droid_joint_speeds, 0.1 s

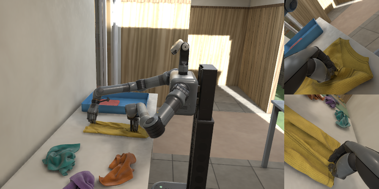R joints 61 30 -51 57 93 -64 -54, 683 -77 828, 1 1 -100, 19 98 1, 0, tips 17 47 119, 25 59 124, 6 58 124, -13 54 121. L joints 32 63 -58 138 70 -55 -19, 354 43 835, 0 1 -100, 3 100 1, 0, tips 16 -51 119, 24 -56 125, 6 -53 124, -13 -50 121. Torso joints 625. Base. Camera 183 1628 1605, 8 -95 -30, -100 -9 3

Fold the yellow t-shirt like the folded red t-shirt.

[0.01, -0.04, -0.01, -0.01, -0.02, 0.01, 0.03, 1.00, -0.010, -0.030, 0.020, 0.000, 0.020, 0.010, 0.000, 0.011, 0.005, 0.000, 0.000, 0.000, -0.04, 0.06, 0.02, 0.00, 0.04, 0.04, -0.07, 1.00, -0.020, 0.080, 0.053, 0.010, -0.037, 0.025, 0.000, -0.027, 0.012, 0.001, -0.011, 0.000, 0.000, 0.000, 0.000, 0.00]
